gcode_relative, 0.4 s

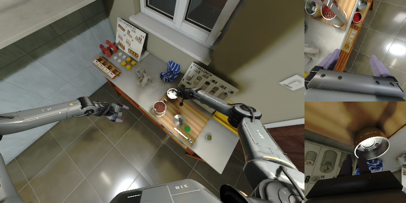R 602 -329 90, 46 -7 -88, 16 99 0, 22. L 443 170 228, 4 -40 -91, -77 57 -28, 94. Base. Camera 216 -9 952, 37 -6 -93, -15 -99 0

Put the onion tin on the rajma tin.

T1 G91 G1 X12.7 Y-0.9 Z-25.4
